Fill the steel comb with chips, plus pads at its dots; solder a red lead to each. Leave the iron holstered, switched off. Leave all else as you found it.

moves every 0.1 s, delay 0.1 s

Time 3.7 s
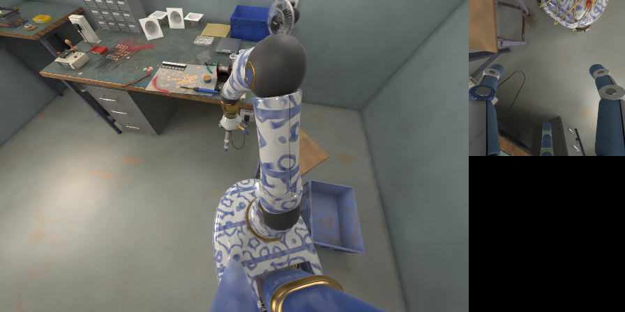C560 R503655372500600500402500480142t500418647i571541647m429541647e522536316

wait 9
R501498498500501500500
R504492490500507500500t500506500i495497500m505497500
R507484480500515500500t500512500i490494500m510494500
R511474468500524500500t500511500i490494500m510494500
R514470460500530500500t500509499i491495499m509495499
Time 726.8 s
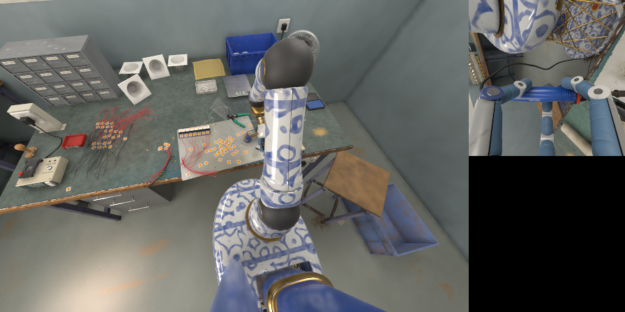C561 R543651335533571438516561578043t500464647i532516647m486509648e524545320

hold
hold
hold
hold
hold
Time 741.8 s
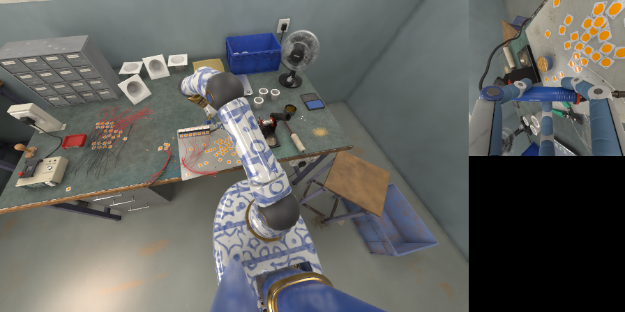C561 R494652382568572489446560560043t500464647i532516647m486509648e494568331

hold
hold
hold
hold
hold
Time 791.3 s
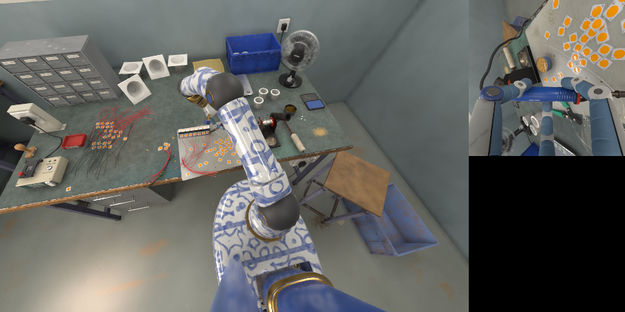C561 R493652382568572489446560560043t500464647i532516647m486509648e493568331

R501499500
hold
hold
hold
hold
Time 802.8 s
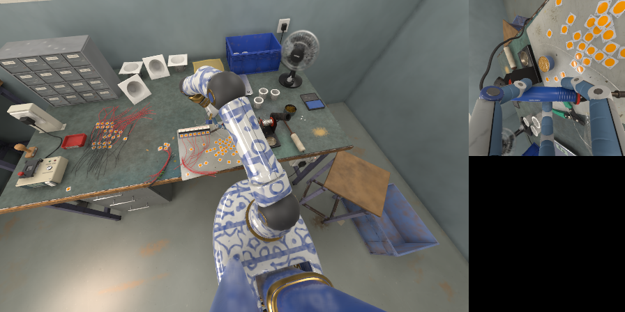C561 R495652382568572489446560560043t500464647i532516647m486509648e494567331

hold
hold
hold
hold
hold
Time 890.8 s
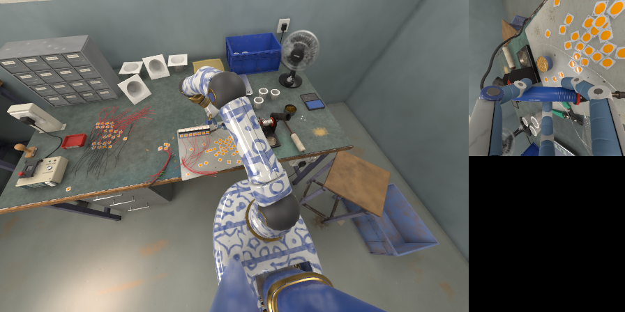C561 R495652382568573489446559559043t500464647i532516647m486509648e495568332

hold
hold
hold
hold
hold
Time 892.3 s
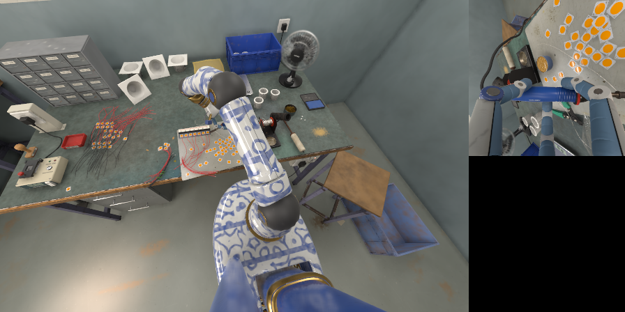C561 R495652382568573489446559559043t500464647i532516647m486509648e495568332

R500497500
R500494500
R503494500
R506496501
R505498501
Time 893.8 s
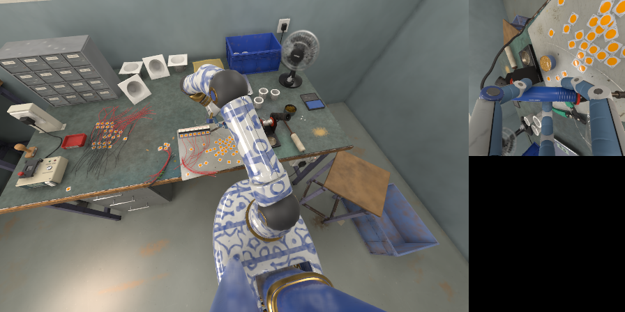C561 R496650383568573489446559559043t500464647i532516647m486509648e496567331

hold
hold
R498501499
R495503497
hold
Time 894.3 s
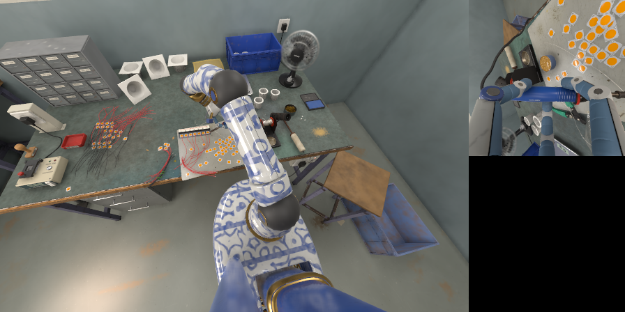C561 R496651383568573489446559559043t500464647i532516647m486509648e496567331

hold
hold
hold
hold
R500500500
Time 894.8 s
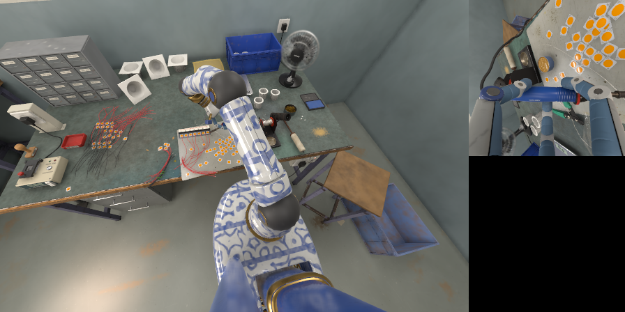C561 R495651382568573489446559559043t500464647i532516647m486509648e495567331

hold
hold
R500500500
R500501500
hold
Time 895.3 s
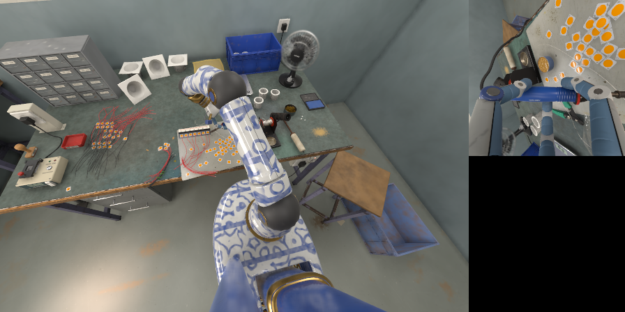C561 R495651382568573489446559559043t500464647i532516647m486509648e495567331

R500501500
hold
hold
hold
hold
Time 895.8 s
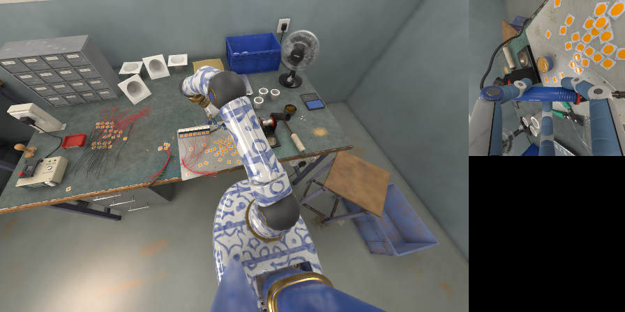C561 R495652382568573489446559559043t500464647i532516647m486509648e495567332

hold
hold
hold
R500500500
hold
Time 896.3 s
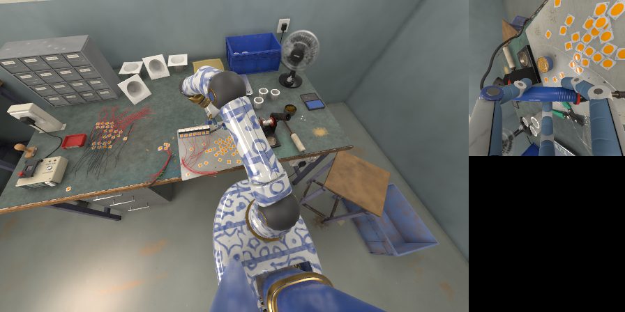C561 R495652382568573489446559559043t500464647i532516647m486509648e495567332

hold
hold
hold
hold
hold
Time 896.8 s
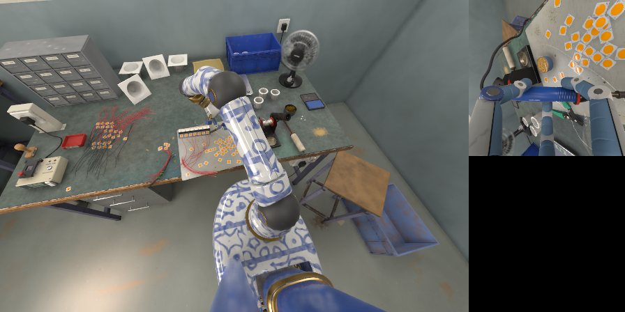C561 R495652382568573489446559559043t500464647i532516647m486509648e495568332

hold
hold
hold
hold
hold
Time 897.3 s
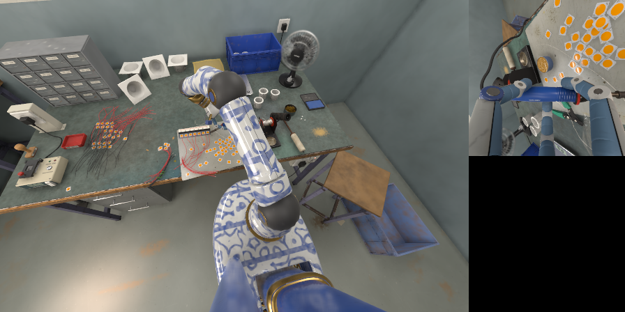C561 R495652382568573489446559559043t500464647i532516647m486509648e495568332

hold
hold
hold
hold
hold
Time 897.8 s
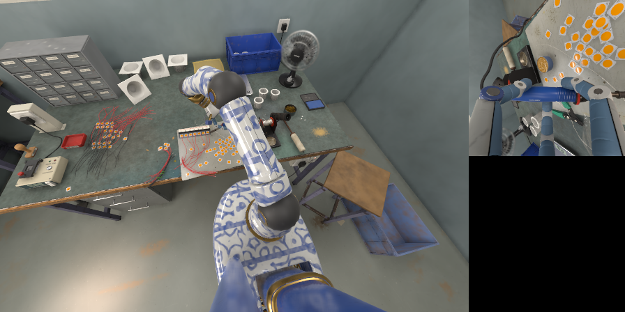C561 R495652382568573489446559559043t500464647i532516647m486509648e495568332

hold
hold
hold
hold
hold
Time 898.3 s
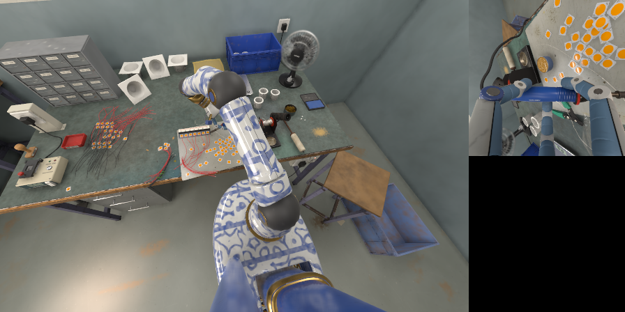C561 R495652382568573489446559559043t500464647i532516647m486509648e495568332

hold
hold
hold
hold
hold
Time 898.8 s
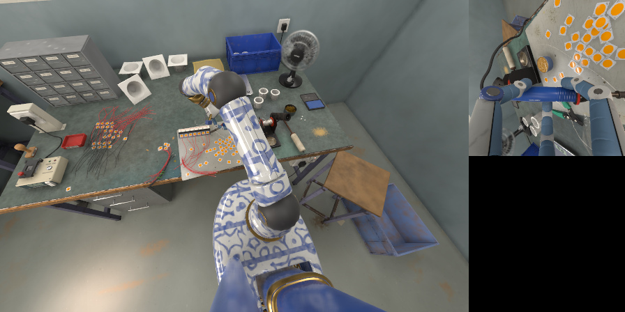C561 R495652382568573489446559559043t500464647i532516647m486509648e495568332

hold
hold
hold
hold
hold
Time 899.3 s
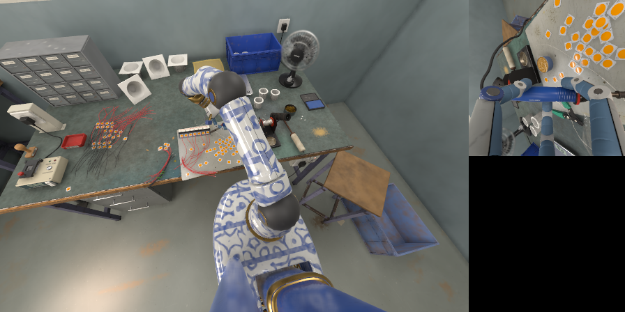C561 R495652382568573489446559559043t500464647i532516647m486509648e495568332

hold
hold
hold
hold
R500500499
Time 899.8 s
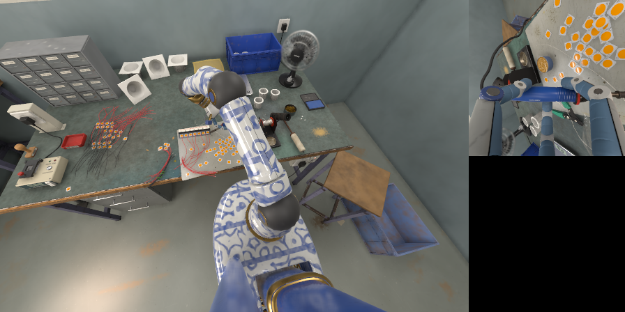C561 R495652382568573489446559559043t500464647i532516647m486509648e495568332

hold
R500499499
R501499499
hold
R500500499
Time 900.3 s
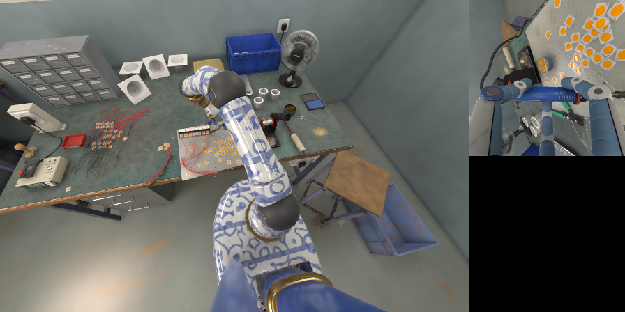C561 R495652382568573489446559559043t500464647i532516647m486509648e495567331

hold
hold
hold
hold
hold
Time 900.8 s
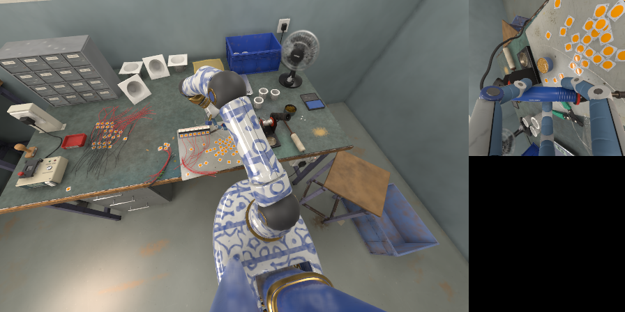C561 R495652381568573489446559559043t500464647i532516647m486509648e495567331

hold
hold
hold
hold
hold
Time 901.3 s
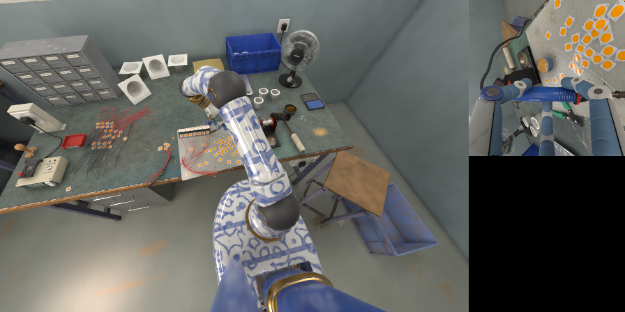C561 R495652381568573489446559559043t500464647i532516647m486509648e495567331

hold
hold
hold
hold
hold
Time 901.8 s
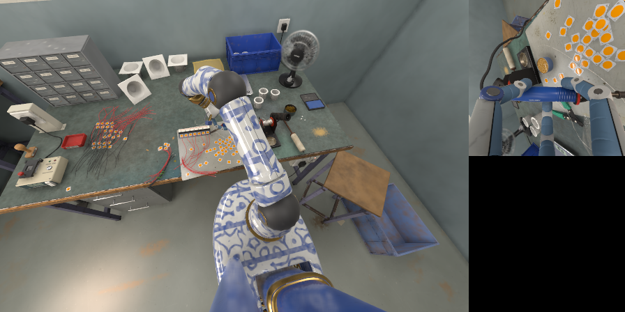C561 R495652381568573489446559559043t500464647i532516647m486509648e495567331

hold
hold
R500497500
R501494500
R504494502
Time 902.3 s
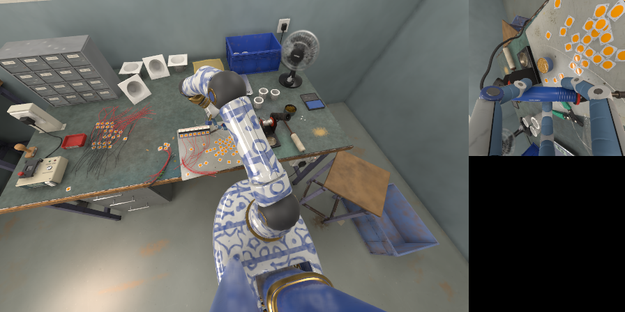C561 R495652381568573489446559559043t500464647i532516647m486509648e495567331

R506496504
R504498504
hold
R500499500
hold
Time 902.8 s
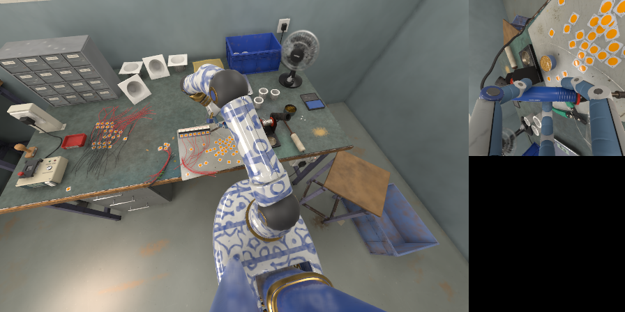C561 R496650383568573489446559559043t500464647i532516647m486509648e496566331

hold
hold
hold
hold
hold
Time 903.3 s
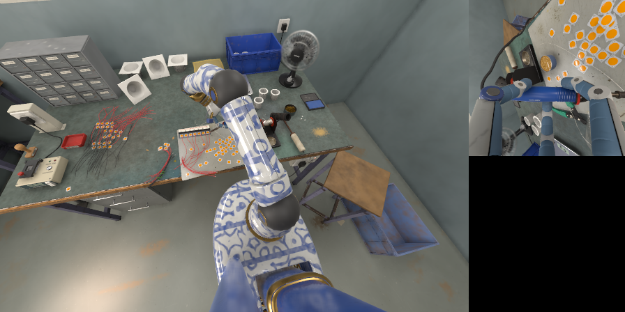C561 R497650383568573489446559559043t500464647i532516647m486509648e496566331

hold
hold
R491499498
R479498496
R465499493
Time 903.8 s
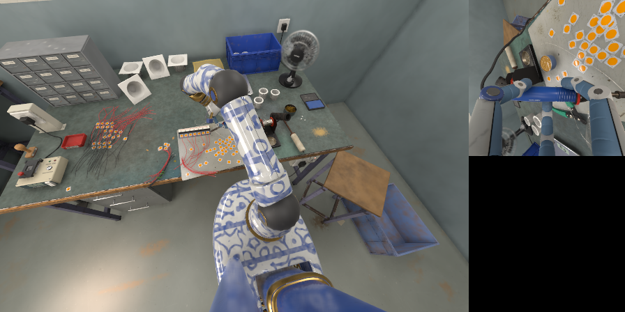C561 R495650382568573489446559559043t500464647i532516647m486509648e495567331

R458500492
R470501494
hold
hold
hold
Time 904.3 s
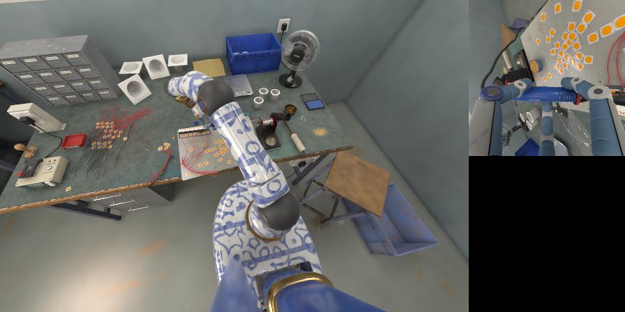C561 R481650380568572489446560559043t500464647i532516647m486509648e488572331

hold
hold
R500500500
R500503500
R501505500
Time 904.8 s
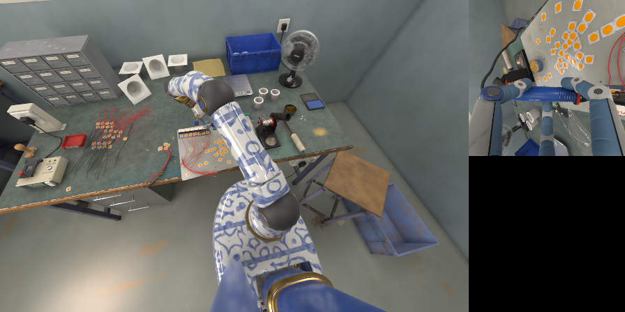C561 R481650380568573489446559559043t500464647i532516647m486509648e488572331

R501504500
R501502500
R501501500
hold
R502499500
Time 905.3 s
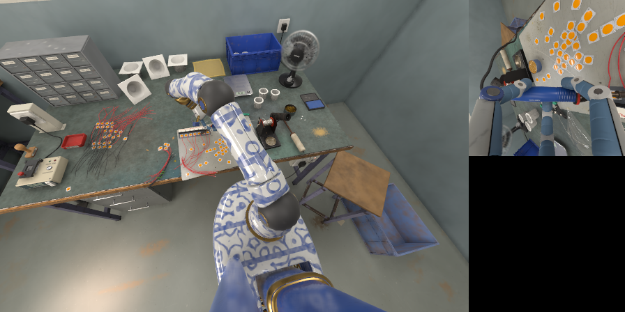C561 R481652380568573489446559559043t500464647i532516647m486509648e488573331

hold
R501499501
R501500501
hold
R502499500
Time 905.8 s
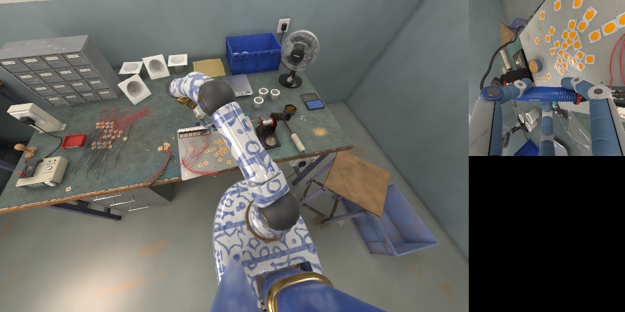C561 R482652380568573489446559559043t500464647i532516647m486509648e488573331

R501499500
hold
hold
hold
hold
